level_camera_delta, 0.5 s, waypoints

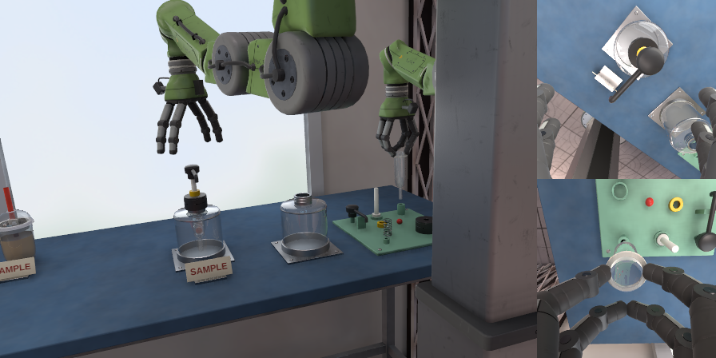R 347 236 1217, 0 100 1, -96 0 -29, 26, tips 18 -20 147, 18 22 147, -18 6 142, -18 -6 142. L -183 138 965, 0 100 0, 55 0 83, 126, tips 18 74 147, 18 -74 147, -18 -74 147, -18 74 147. Base. Camera 424, -2 24 97, 100 7 0

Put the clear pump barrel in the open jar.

R418436447499500499485t500514495i500476490m500494497r500506497 L500500500 B500500500
